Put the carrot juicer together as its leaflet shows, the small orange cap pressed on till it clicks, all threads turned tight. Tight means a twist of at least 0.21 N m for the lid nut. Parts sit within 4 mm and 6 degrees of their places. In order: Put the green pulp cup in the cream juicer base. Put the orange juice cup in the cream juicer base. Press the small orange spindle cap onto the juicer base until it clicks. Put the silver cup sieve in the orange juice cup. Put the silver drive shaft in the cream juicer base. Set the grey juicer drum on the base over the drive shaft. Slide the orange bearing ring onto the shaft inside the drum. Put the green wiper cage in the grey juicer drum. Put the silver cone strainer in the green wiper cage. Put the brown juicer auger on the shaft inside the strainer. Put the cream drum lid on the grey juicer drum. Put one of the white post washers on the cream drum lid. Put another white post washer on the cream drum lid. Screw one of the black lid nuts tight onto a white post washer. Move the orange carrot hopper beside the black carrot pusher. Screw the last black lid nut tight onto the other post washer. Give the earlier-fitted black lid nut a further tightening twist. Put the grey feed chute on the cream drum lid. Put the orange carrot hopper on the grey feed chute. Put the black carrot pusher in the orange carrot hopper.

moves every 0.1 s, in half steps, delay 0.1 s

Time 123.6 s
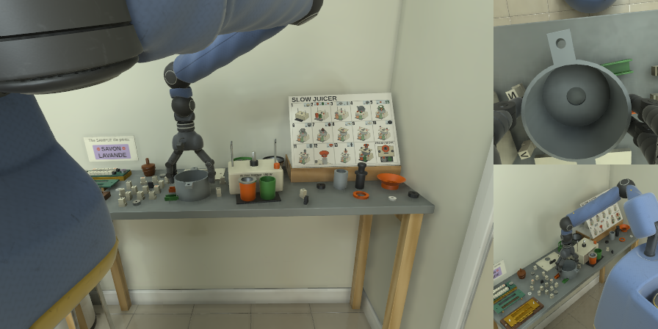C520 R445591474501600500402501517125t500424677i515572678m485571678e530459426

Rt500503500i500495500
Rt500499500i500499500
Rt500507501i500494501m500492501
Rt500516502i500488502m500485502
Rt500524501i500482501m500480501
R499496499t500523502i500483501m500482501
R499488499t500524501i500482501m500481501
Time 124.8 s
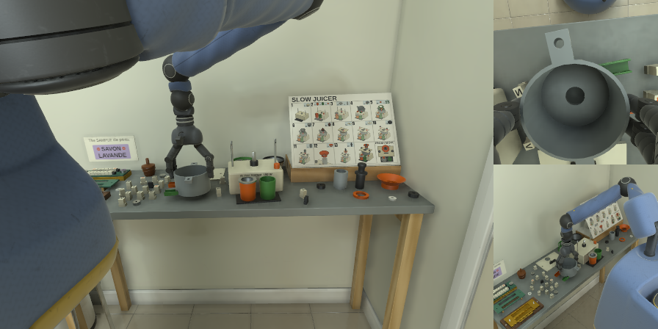C520 R445585474501600500402501517119t500427677i515569678m485568678e530456425

R497482500
hold
hold
hold
R508488483500494500500
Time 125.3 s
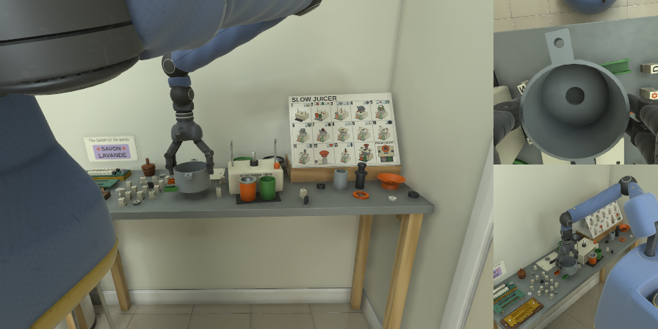C520 R445582474501600500402501517119t500427677i515569678m485568678e530454424

R520480464500486500500e526482478
R534470439500476500500e548472460
R546462423500468500500e560468446
R556456416500462500500e571468435
R560452420499458499500e569466430
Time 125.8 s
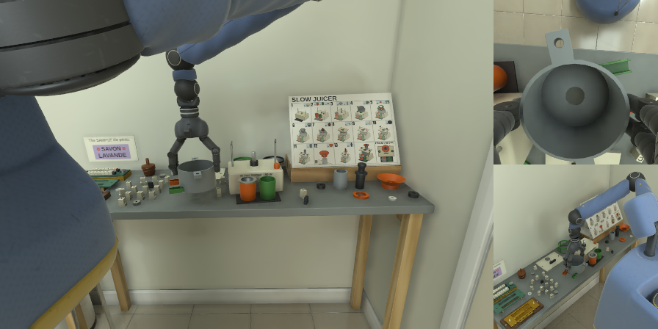C520 R453576461500600501400500498119t500427677i515569678m485568678e539449416

R566446431497450500500e567464423
R574438446497444500500e566462416
R580432463499440499500e564460412
R580430478499438499500e556464416
R578432507499438499500e539466430
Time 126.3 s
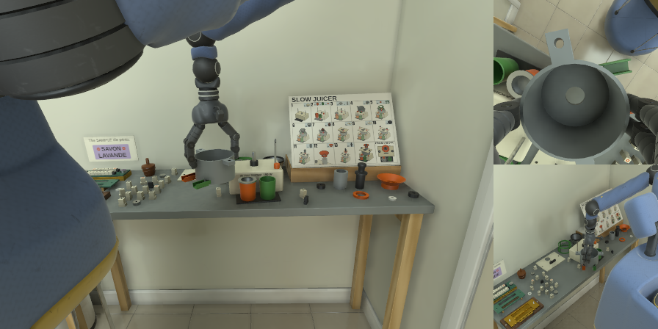C520 R473562447500600501413500451119t500427677i515569678m485568678e557438396

R574434538499440499500
R565438565499444499500
R559444578499450499500
R555452585500454497500e483476506
R553460587501454499500e475476515
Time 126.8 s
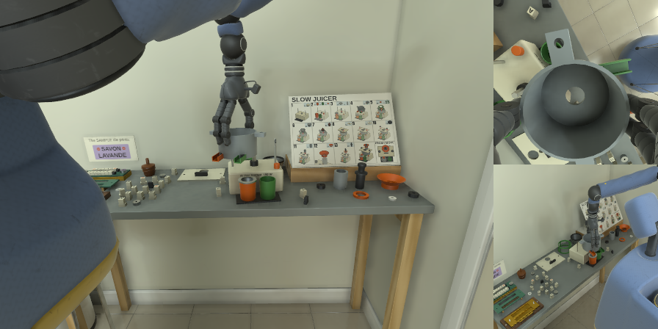C520 R491547460499600499448499415119t500427677i515569678m485568678e563431384

R548482593501456499500e472492531
R541510592501462499500e469510545
R529542584503472497500e471524552
R521562566503480497500e478534548
R509564535e490538534
